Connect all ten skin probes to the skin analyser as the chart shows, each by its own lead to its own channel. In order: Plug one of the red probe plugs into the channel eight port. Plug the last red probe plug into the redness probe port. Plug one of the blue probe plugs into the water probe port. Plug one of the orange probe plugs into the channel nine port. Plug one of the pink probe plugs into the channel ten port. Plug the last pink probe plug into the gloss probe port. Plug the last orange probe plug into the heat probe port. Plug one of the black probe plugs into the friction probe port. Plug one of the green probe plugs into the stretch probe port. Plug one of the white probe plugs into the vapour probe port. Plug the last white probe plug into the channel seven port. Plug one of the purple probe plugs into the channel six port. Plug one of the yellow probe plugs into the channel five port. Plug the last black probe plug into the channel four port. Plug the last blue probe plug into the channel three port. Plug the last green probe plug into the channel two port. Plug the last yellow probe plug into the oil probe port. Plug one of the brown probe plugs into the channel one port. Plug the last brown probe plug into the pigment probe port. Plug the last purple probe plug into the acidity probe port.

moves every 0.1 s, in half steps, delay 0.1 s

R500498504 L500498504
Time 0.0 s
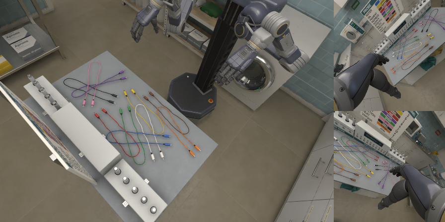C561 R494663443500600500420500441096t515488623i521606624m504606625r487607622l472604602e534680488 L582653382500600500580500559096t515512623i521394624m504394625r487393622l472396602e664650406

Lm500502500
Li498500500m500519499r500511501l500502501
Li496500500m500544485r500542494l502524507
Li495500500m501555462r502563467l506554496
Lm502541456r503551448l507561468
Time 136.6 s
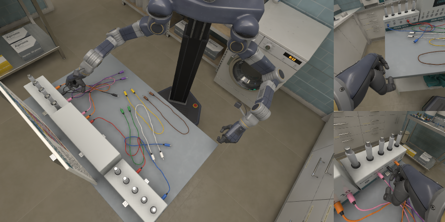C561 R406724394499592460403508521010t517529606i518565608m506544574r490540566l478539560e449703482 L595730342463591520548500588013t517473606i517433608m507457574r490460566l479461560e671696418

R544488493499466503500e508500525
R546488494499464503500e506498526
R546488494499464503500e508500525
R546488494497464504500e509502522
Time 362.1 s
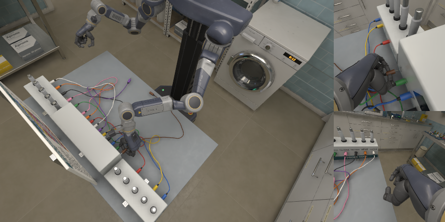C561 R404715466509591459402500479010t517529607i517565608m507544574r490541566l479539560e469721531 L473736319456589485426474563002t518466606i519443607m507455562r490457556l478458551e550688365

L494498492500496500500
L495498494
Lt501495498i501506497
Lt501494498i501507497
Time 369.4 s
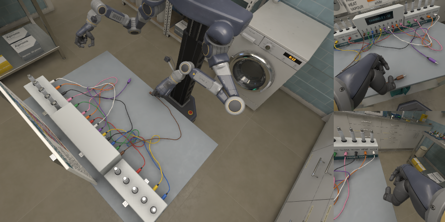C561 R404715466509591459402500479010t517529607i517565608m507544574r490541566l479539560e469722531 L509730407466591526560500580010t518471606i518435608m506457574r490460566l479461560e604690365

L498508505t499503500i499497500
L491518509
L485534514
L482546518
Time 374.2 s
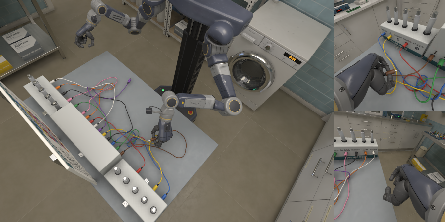C561 R405715466509591459402500479010t517529607i517565608m507544574r490541566l479539560e469722531 L508728328458590493462490592002t518466606i519442608m507455563r490457556l478458551e597692364

L507502400501462502500t500494497i501507496e453484483
L506508401501462502500t501492496i502508495e448486486
L504516406501466502500t501491496i502509495e444488488
L500526426501474502500t501490495i502510494e449492492
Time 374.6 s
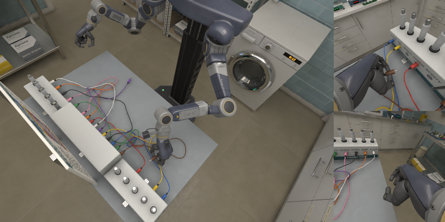C561 R405715466509591459402500479010t517529607i517565608m507544574r490541566l479539560e469721531 L510729305460590483438487578002t517466606i519443608m507455563r490457556l478458551e587689360

L496530448499480503500t502489494i502511494
L494526471
L495518491t502488494i502512494
L497508499t502490495i499510495
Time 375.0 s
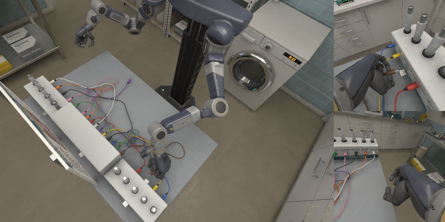C561 R404715466509591459402500479010t517529607i517565608m507544574r490541566l479539560e469721531 L509735293462590478428485567001t518466606i522443607m507455563r490457556l478458551e578689359

Lt501493497i495507497
Lt503494497i494505497
Li498506497
Li501506497
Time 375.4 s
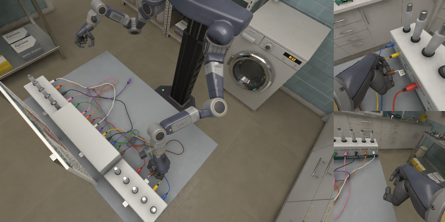C561 R405715466509591459402500479010t517529607i517565608m507544574r490541566l479539560e469721531 L508736292462590478428486568002t518466607i519443608m507455563r490457556l478458551e578689360

hold
hold
L502498504
hold
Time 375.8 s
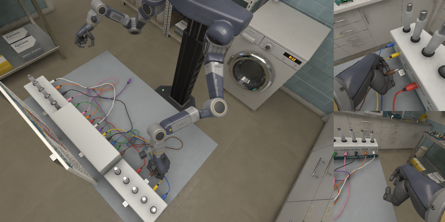C561 R405715466509591459402500479010t517529607i517565608m507544574r490541566l479539560e469721531 L508736292462590478428486568002t519466606i519443608m507455563r490457556l478458551e578689360

hold
hold
L494498492505504493500
L486498482512506487500
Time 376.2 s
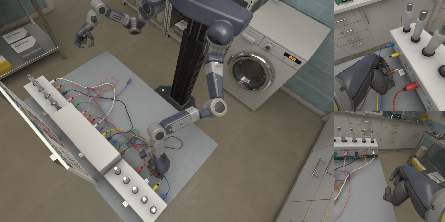C561 R405715466509591459402500479010t517529607i517565608m507544574r490541566l479539560e469721531 L508736292462590478428486568002t519466606i519443608m507455563r490457556l478458551e578689360

L484496481
L487498487
L490498489
L493496490
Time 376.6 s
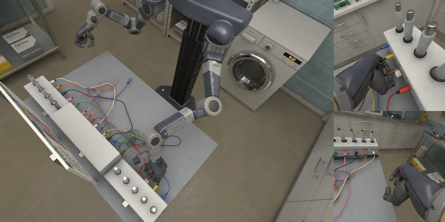C561 R404715466509591459402500479010t517529607i517565608m507544574r490541566l479539560e469721531 L505736289466593484429486569002t519466606i519443608m507455563r490457556l478458551e570686359

L494496492
L493498495500498500500t500494497
hold
L497500499500498500500t500493497i501507496
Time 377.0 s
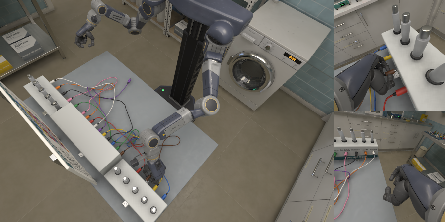C561 R405715467509591459402500479010t517529607i517565608m507544574r490541566l479539560e469721531 L503736287467593483428486568002t518466606i518443608m507455563r490457556l478458551e566684359

Lt501492496i502509495
L500498500t501491496i502510495
Lt502487494i502512493
L496498497498496501500t503481489i504518488m500500501r500500501
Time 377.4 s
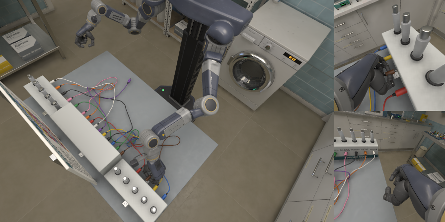C561 R405715466509591459402500479010t517529607i517565608m507544574r490541566l479539560e469721531 L504736287467593483428486568002t517466606i519443608m507455563r490457556l478458551e566684359

L493498495498490501500t503479487i503519486
L488496495500488500500t504479487i503520486m500499500r500499500
L490498494500486500500m500500499
L492496493498488501500
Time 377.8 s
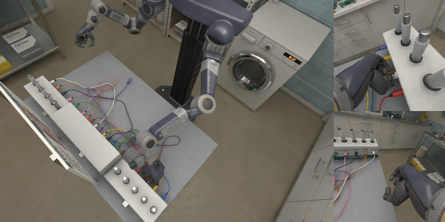C561 R405715467509591459402500479010t517529607i517565608m507544574r490541566l479539560e469721531 L503736286468593481423486562001t516465606i519443608m507455563r490457556l478458551e562683359

L491496491498490501500
L491496491500492500500
L488496490500494500500
L487496488498496501500
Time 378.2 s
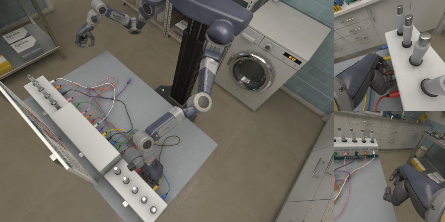C561 R405715467509591459402500479010t517529607i517565608m507544574r490541566l479539560e469721531 L502736285470593478418486556001t514465606i519443608m507455562r490457556l478458551e556682360

L490498489498496501500
hold
hold
L495496494500506500500
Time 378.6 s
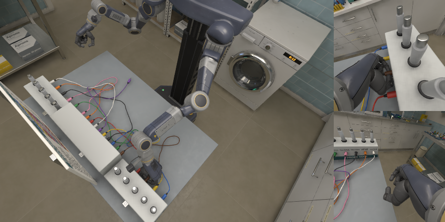C561 R405715467509591459402500479010t517529607i517565608m507544574r490541566l479539560e469721531 L501736285470593477417487554001t514465606i519443608m507455562r490457556l478458551e554681361

L499498498500512500500
L504498503499518503500
L507498505501522502500e544506489
L505498506500514500500
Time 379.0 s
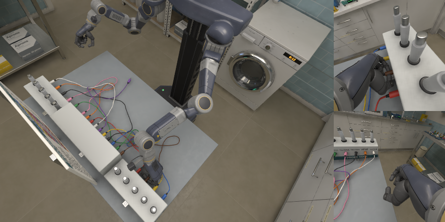C561 R404715466509591459402500479010t517529607i517565608m507544574r490541566l479539560e469721531 L502736285468593480422486562001t516465606i519443608m507455562r490457556l478458551e559683360

hold
L502498504500502500500t502483490i503517489
Lt501487493i502513493m500499499r499500499l500500499
Lt500490495i501510495
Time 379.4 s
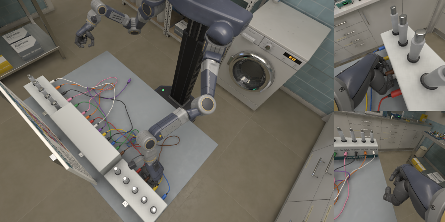C561 R404715466509591459402500479010t517529607i517565608m507544574r490541566l479539560e469722531 L502736285467593482425486565001t517465606i519443608m507455562r490457556l478458551e562683359

Rt500497500i500503500 Lt500493496i501508496r500500499
R505500497500494500500 Lt500497499i500503499m500501501r501500500l500500501
R512502494500488500500 Lt501500500i501500500
R519504488500478500500 Lt500502500i500498500r500500501
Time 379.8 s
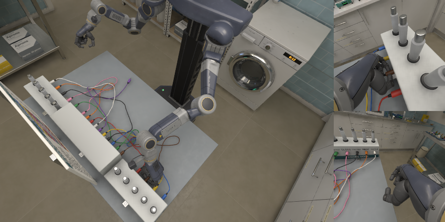C561 R406715466511591459403500475014t517527607i517568608m507544574r490541566l479539560e469722531 L502736285467593482425486565003t517466607i519442609m507455562r490457555l478458551e563683359

R526506485500468500500 Lt500503500i500497499
R529506481500464500500 L503498501t500504500i500497499
R530506480500464500500 L504492503t500505499i499494499m500501505r500500503l500500501
R529506478498462501500 L508478503t500502500i499496500m500501506r500501504l501503503
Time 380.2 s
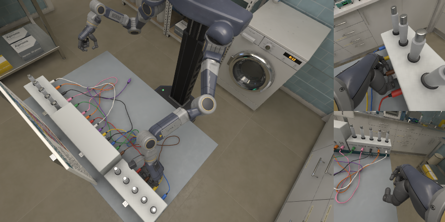C561 R411716462520591463411500454015t517526607i517568608m507544574r490541566l479539560e469722532 L502736286467593482425486565008t517470607i519439608m507455563r490457556l477458551e563683359

R529506478498462501500 L514468506500504500500m500499507l501503506
R530504480500464500500e485490505 L528464520497514499500t500499500m500500506r500502506l501501504
R530504480500464500500 L545466536496524500500m500500505l501500502
R530506480500464500500 L558472549496530500500r500501504l501500502
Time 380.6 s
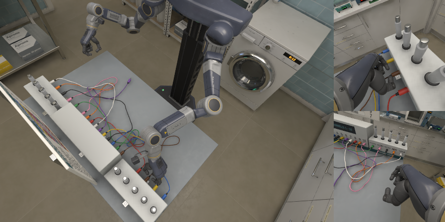C561 R418718457530591471430500429015t517526607i517568608m507544574r490541566l479539560e466720532 L508729290466593483432488572010t517471606i518435608m507456572r490459563l478460556e575684358

R530506480500464500500 L564476555496536500500l500500502e615516514
R530506480500464500500 L566480559496538500500m500500501r500500502l500500502e615512523
R530506480500464500500 L567480560496538500500l500500502e608514532
R530506480499464498500 L566482559496538500500e602516542
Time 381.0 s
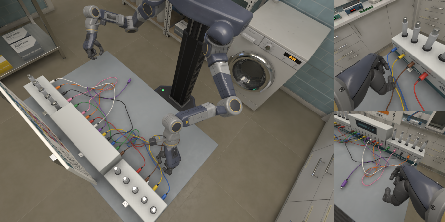C561 R425720453537591480452500412015t517526607i517568608m507544574r490541566l479539560e462718531 L522724302462592489454492588010t517471606i518435608m507456574r490459566l479461559e600687363

R529506478499464498500 L566482559496538500500e600512550
R529506478500464500500 L564480560496538500500e594508558
R530506480498464501500 L564480560495538503500e590508567
R530506480498464501500 L566480559495538503500e587504575
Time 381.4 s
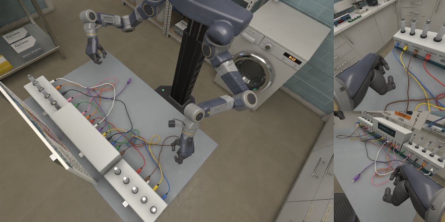C561 R432721448541591491478500402015t517526607i517568608m507544574r490541566l479539560e457716528 L535720315460592496481496598010t517471606i518435608m507456574r490459566l479461560e622690376

R530506480500464500500 L565480557496538502500e578502579
R529506481500466500500 L558480553496536502500e566498577
R527506482500468500500 L551484548497530504500e554496571
R529506481500466500500 L538488535497522504500
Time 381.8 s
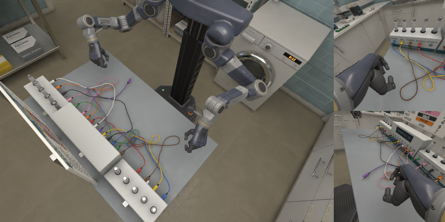C561 R438723444542591502505500400015t517526607i517568608m507544574r490541566l479539560e452713524 L548716327458591504507499600010t517471606i518435608m507456574r490459566l479461560e637690393

R529506478500464500500 L525492523498514501500
R529506478500464500500 L511496512500508500500
R530506480500466500500
R530506480500464500500
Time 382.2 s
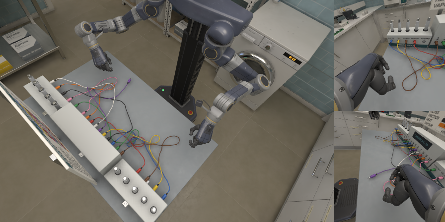C561 R443724440540591512528500404015t517526607i517568608m507544574r490541566l479539560e448711519 L551715330458591506514500599010t517471606i518435608m507456574r490459566l479461560e639690397

R530506480500464500500 L503498501
R532506479500464500500e477480467
R533506481500464500500e474472471
R531506482499464498500e471470470
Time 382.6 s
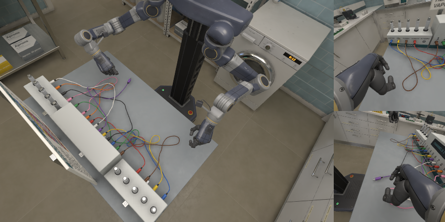C561 R451726435534591524556501417015t517526607i517568608m507544574r490541566l479539560e442706510 L551715330458591506514500599010t517471606i518435608m507456574r490459566l479461560e639689397

R530506480497464499500e477476463
R530506480498464501500e482480455
R532506479500464500500e482474455
R533508481500464500500e481468454
